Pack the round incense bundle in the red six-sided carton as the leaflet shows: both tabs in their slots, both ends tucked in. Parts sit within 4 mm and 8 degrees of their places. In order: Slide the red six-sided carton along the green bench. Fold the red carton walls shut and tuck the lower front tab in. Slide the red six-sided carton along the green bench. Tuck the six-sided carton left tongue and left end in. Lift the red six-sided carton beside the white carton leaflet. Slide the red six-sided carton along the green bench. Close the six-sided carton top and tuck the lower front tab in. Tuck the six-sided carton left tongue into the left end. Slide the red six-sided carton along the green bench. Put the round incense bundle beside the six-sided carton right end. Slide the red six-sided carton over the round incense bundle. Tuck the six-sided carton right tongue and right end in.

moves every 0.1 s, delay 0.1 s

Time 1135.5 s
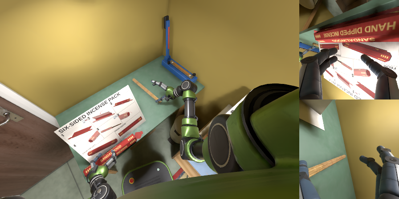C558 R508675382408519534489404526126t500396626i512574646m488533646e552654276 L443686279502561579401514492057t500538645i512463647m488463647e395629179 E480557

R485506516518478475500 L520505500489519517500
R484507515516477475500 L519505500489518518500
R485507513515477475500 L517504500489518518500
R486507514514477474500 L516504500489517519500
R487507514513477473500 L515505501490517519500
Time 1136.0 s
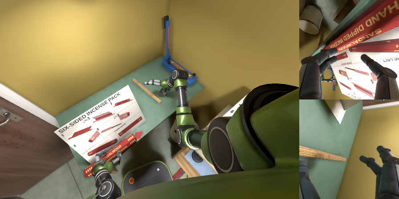C558 R502678388412546512453412493126t500396626i512574646m488533646e549651289 L449687281505574568402489518057t500538645i512463647m488463647e399633181 E480557

R488506515512477473500 L515505501490517519500
R489506515511477472500 L515505501490518518500
R490506515510478471500 L516504502490518518500
R490507515510479470500 L517505502490518518500
R491507515509481469500 L519506503490519518500
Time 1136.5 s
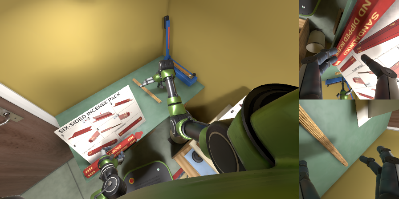C558 R498682395435576496431439461126t500396626i512574646m488533646e542645301 L453689283499583556416469545057t500538645i512463647m488463647e403638184 E480557

R491509514508483468500 L520506503490519518500
R491511514508484466500 L520505503491518517500
R490510512508485467500 L517504502493515514500
R490508511509486468500 L513503501495511510500
R492504507507489473500 L509503499497507506500
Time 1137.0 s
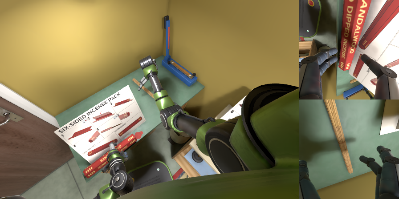C558 R494686401477597495424479438126t500396626i512574646m488533646e530639308 L459690285492588546438459567057t500538645i512463647m488463647e408642189 E480557

R494501505506491480500
R496499502504495488500
hold
hold
hold
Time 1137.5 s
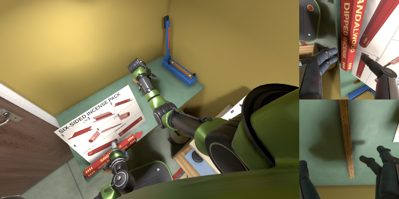C558 R493688403501600499428500430126t500396626i512574646m488533646e523635310 L460690286490589545443458570057t500538645i512463647m488463647e409643191 E480557

hold
R501497501t500523516i500493500m500498500 L503504497
R502499500t500541519i500488500 L502506499
R503501499i500488500 L502510501
R503502499t500524506i500489500 L502513503
R503502499502499501500t500516501i500489499 L502516504
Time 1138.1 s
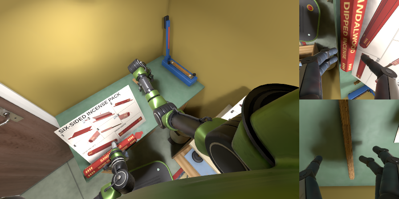C558 R493689402501600499428500430100t500430644i512563647m488531646e523636309 L460692287490589545443458570057t500538645i512463647m488463647e410643190 E480557

R503502499t500513501i500489500 L502517505
R502502499t500512500i500488500 L501517505
R502503498t500512500i500487500 L501517505
R502503498501500500500t500512500i500488500 L501514503
R503502498t500512500i500488500 L502511501
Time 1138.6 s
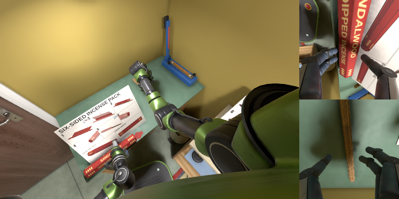C558 R494691402500600500429500430070t500451646i512546647m488531646e524637308 L459698290490589545443458570057t500538645i512463647m488463647e414645189 E480557

R502500499t500512500i500489500 L503507499
Rt500503500i500498500m500497500 L503504498
Rt500511498i500491499m500490499
Rt500502500i500498500m500499500
Rt500511498i500491499m500495499
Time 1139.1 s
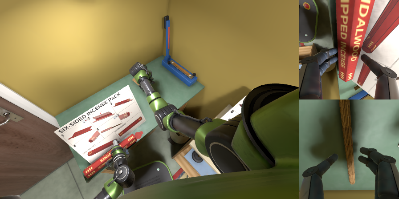C558 R495693401501600499429500430048t500465645i512533646m488528646e524637308 L459700291490589545443458570057t500538645i512463647m488463647e415645188 E480557

Rt500499501i500500501m500505501
Lt500492500i500508500m500508500
L503502497t500498500i500501500m500501500
Ri500502500 Lt500495500i500504500m500504500
Lt500495500i500505500m500505500
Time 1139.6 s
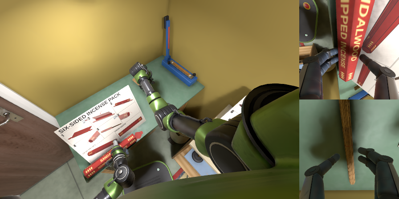C558 R495693401501600499429500430044t500468646i512530647m488530647e524637308 L459700291490589545443458570049t500534645i512467647m488467647e415645188 E480557

R500496501 Lt500496500i500505500
Lt500501500i500505500m500501500
Lt500497499i500502499m500502499
Lt500492499i500504499m500505499
Lt500488498i500506499m500507499
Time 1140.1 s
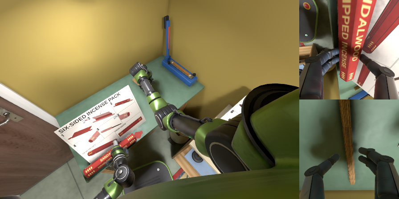C558 R495693401501600499429500430046t500468646i512531647m488530647e524637308 L459700291490589545443458570046t500533645i512470647m488469647e416645188 E480557

Li500507499m500507499
Li500508498m500509498
Li500509498
hold
hold
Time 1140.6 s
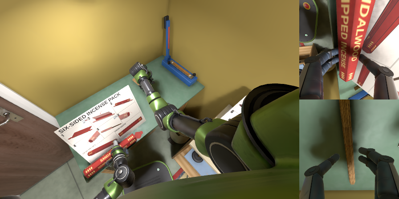C558 R495693401501600499429500430046t500468646i512531647m488530647e524637308 L459700291490589545443458570044t500530645i512470647m488469647e415645188 E480557

R500495501
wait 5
L503502496
L502502496
hold
hold
hold
R499501501502500501500 L507501500
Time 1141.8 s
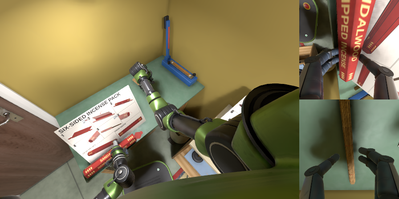C558 R495693402501600499429500430046t500468646i512531647m488530647e524637308 L458700291490589545443458570043t500530645i512470646m488470646e415645188 E480557

R499507502 L512500504
R498511503 L520499511
R498513503502500501500 L526499517
R498512504 L530500521
R498511504503500502500 L532500523
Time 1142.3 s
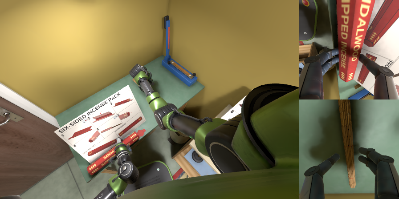C558 R494698402501600499429500430046t500468646i512531647m488530647e524636308 L464700295490589545443458570043t500530645i512470646m488470646e419648192 E480557

R498506504 L533500523
R498502504 L533501523
R498498504 L533502523
R497496505504500502500 L531502522
R497494506 L526502518
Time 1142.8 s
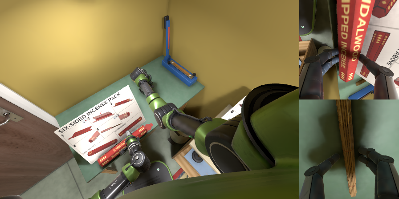C558 R494704402500600499429500430046t500468646i512531647m488530647e523636309 L477700306490589545443458570043t500530645i512470646m488470646e430653203 E480557

R497493506 L520502513
L513502507
R497492507m500501500
R497492507 L503502501500500500500
hold
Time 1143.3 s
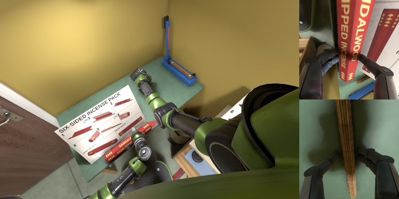C558 R494705403501600499429500430046t500467645i512531646m488530646e523635310 L483700311490589545443458570043t500530645i512470646m488470646e437655211 E480557

hold
Rm500502501
hold
hold
L502501500
Rt500501501
Rm500503502
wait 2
R497490506t500508500i500492500m500493501
R497489506t500512500i500488500m500489500
R498488506t500509500i500492500m500492500
Rt500505499i500499499m500496499
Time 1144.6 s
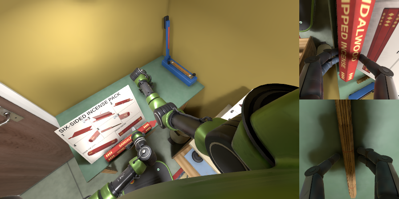C558 R494705403501600499429500430040t500470646i512525647m488528647e523636310 L483700312490589545443458570043t500530645i512470646m488470646e437655211 E480557

Rt500508498i500497499m500494499
Rt500510497i500495498m500492498
Rm500493499
R496487507i500496499
hold
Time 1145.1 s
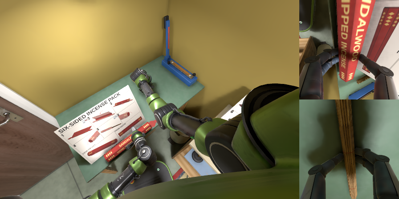C558 R494705402500600499429500430024t500479644i512520645m488520645e523636309 L483700311490589545443458570043t500530645i512470646m488470646e437655210 E480557

hold
Rm500496500 L501502499
hold
hold
hold
R498480507504503501500
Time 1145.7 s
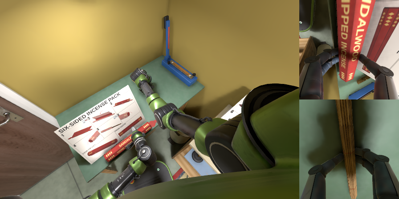C558 R494705402500600499429499430023t500480643i512520645m488520645e523636309 L483700311490589545443458570043t500530645i512470646m488470646e437655210 E480557

R500473507504505501500
R503467507504510501500t500505499i500496499
R507466506503515502500m500496499
R511467506502522504500
R515470507501528507500i500495499m500495498
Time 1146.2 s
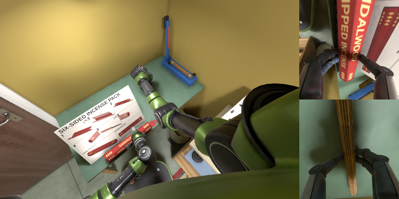C558 R496700402500600498421499439022t500480644i512519645m488520646e523636309 L483700311490589545443458570043t500530645i512470646m488470646e437655210 E480557

R519475508500535512500
R524480508499541517500
R529487505498546524500t500505499m500496499
R531492501499549529500
R532496496503551531500
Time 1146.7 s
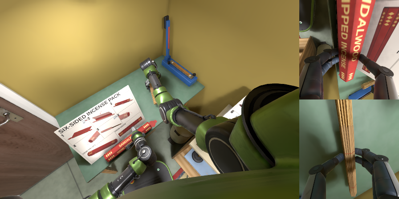C558 R506696402479598497403479489022t500480644i512519645m488519645e529634314 L483700311490589545443458570043t500530645i512470646m488470646e437655210 E480557

R529495494507551530500
R526495490510552526500
R522497486511552521500
R519502480511552516500
R517503478511552512500
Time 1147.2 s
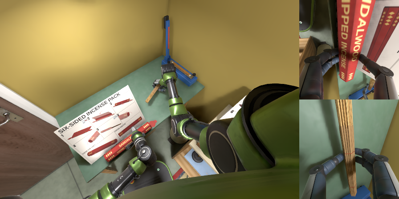C558 R516695400455582535433443548022t500480644i512519645m488519646e543645301 L482700311490589545443458570043t500530645i512470646m488470646e436655210 E480557

R517502476511552509500
R517502474510552506500
R518501473508552504500
R519501472506552502500
R520501472503553501500
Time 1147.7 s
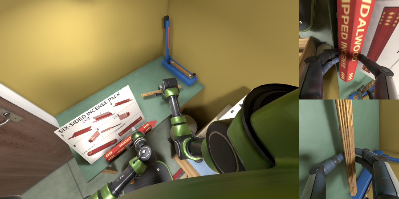C558 R524695391487571569486430570022t500480644i512519645m488519646e546654278 L482700311490589545443458570043t500530645i512470646m488470646e436655210 E480557

R520501472499553501500
R521500473495553502500
R521499473493553503500 L501501498
R521499475491553506500
R521499475490553508500
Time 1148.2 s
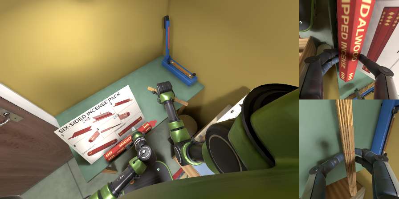C558 R533695381536574557540433562022t500480644i512519645m488519646e546655272 L482700311490589545443458570043t500530645i512470646m488470646e437655210 E480557

R521499477490552511500
R521499479491552514500
R519499481492552518500
R518499484494553523500
R516499486497552528500
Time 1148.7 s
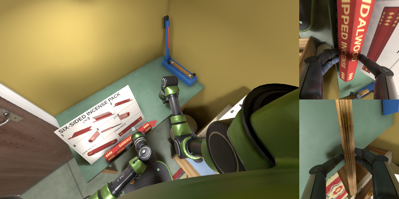C558 R542695371547588513585452522022t500480644i512519645m488519646e546654278 L482700311490589545443458570043t500530645i512470646m488470646e437655210 E480557

R515499488501552531500
R512500489505550530500
R510502491508547526500
R507504493509542519500
R505507494508537513500
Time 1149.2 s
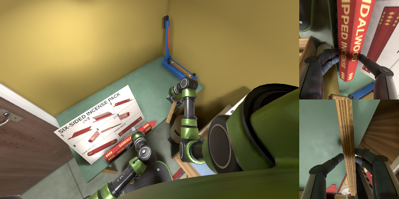C558 R546695367509599496589490455022t500480644i512519645m488519646e551655273 L482700311490589545443458570043t500530645i512470646m488470646e436655210 E480557

R503509495505530507500
R502511496503524503500
R501512497501517501500
R501511498501512500500
R501508498 Lt500490497i500507499m500507499
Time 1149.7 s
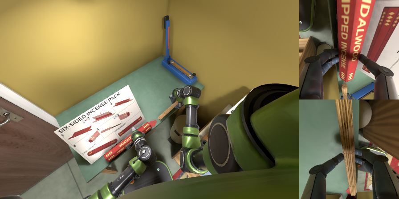C558 R547699366500600500566500425022t500480644i512519645m488519646e551656263 L482700311490589545443458570043t500530645i512470646m488470646e436655210 E480557

hold
hold
R500501498
hold
hold
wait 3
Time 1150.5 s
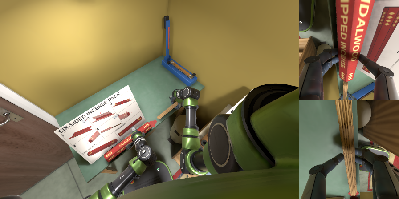C558 R547701366500600500563500422022t500480644i512519645m488519646e551656262 L482700311490589545443458570043t500530644i512469647m488469647e436655210 E480557

hold
R496500494
R491501490
R483501483t500506498i500497500m500495499
R477501478
R472501475
R470501473
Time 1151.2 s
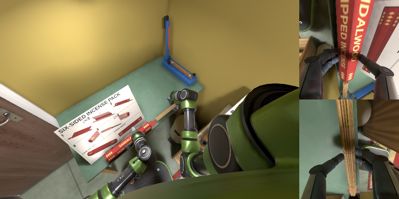C558 R542701362500600500563500422022t500480644i512519646m488519646e550656257 L482700311490589545443458570043t500530644i512469647m488469647e436655210 E480557

R469501473i500495499m500494499
R469502473
R469503473
R469503473
R469503473
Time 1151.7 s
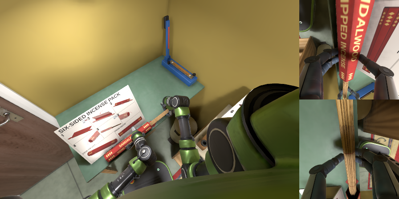C558 R530701351500600500563500422021t500481644i512519646m488519646e551655247 L482700311490589545443458570043t500530644i512469647m488469647e436655210 E480557

R469503473
R469503473
R470504473
R470504473
R471505474
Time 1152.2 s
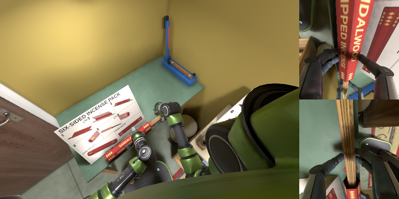C558 R517702341500600500563500422021t500481644i512519646m488519646e556654240 L482700311490589545443458570043t500530644i512469647m488469647e437655210 E480557

R475506479
R482507484t500506499m500493498
R490505490
hold
R498502497
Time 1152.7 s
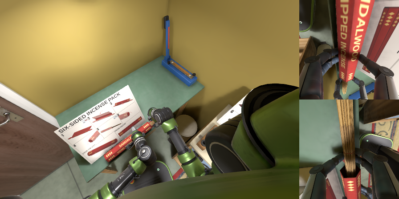C558 R507704333500600500563500422021t500481644i512519646m488518646e560653238 L482700311490589545443458570043t500530644i512469647m488469647e437655210 E480557

Rm500494498
Rt500505499m500495498
Rt500504499i500496499
Rt500502499i500498499m500498499
Rt500501500i500501500m500500501 Lt500491498i500509498m500509498
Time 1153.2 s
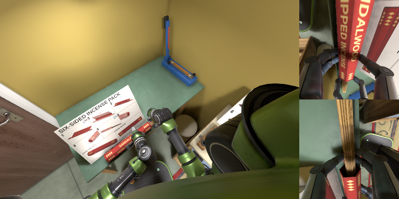C558 R507704333500600500563500422021t500480645i512519646m488518646e561653238 L482700311490589545443458570043t500530644i512469647m488469647e437655210 E480557

Rt500499500i500502500m500502500
Rt500498500i500503500m500503500
Rt500496500i500504500m500504500
Rt500492500i500508500m500508500
Rt500492500i500508500m500508500
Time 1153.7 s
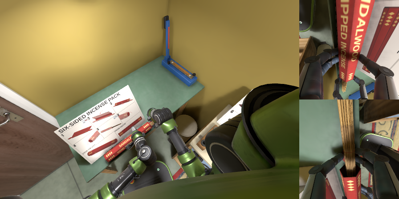C558 R507704333500600500563500422027t500478645i512522646m488522646e561653238 L482700311490589545443458570043t500530645i512470646m488470646e437655210 E480557

hold
hold
hold
Rt500499500m500501500
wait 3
R501497499
